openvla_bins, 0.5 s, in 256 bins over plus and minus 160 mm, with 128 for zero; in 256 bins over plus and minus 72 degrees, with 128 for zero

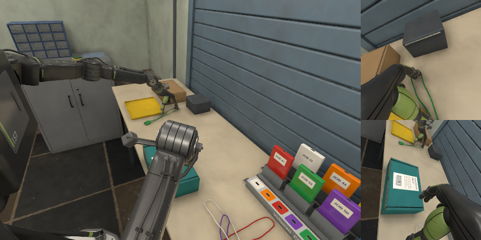R -9 145 537, -2 84 54, 15 -53 83, 83, tips 15 -2 125, 23 95 125, 6 96 125, -10 40 66, -21 39 59. L -66 -62 1136, 2 92 39, -70 29 -65, 96, tips 15 12 123, 24 -106 124, 6 -106 126, -10 -40 66, -22 -39 59. Base. Camera 592, 2 -84 -55

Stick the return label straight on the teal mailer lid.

128 128 128 128 128 128 220 128 128 128 128 128 128 128 128 128 128 128 128 128 128 128 135 133 123 128 129 129 255 128 128 128 128 128 128 128 127 127 128 128 128 128 128 128 128 128 128
